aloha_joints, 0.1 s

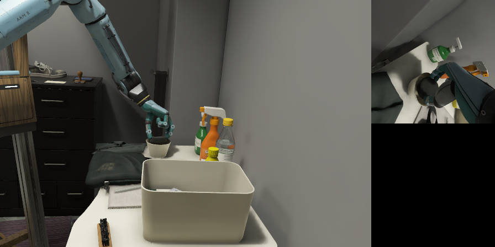R joints -82 46 1 99 99 -33 -88, 420 577 801, 28 -20 -94, 57 82 0, 49, tips 15 13 125, 24 78 126, 6 77 126, -9 41 65, -21 39 59. Torso joints 565. Camera 1139 -287 1166, -55 79 -27, 81 59 8
[-1.427, 0.810, 0.021, 1.732, 1.720, -0.571, -1.536, 0.51, 0.015, 0.013, 0.125, 0.024, 0.078, 0.126, 0.006, 0.077, 0.126, -0.009, 0.041, 0.065, -0.021, 0.039, 0.059, 0.565]

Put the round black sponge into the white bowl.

[-1.426, 0.810, 0.022, 1.732, 1.722, -0.571, -1.538, 0.75, 0.015, 0.002, 0.124, 0.024, 0.091, 0.125, 0.006, 0.091, 0.125, -0.010, 0.041, 0.065, -0.021, 0.039, 0.059, 0.565]
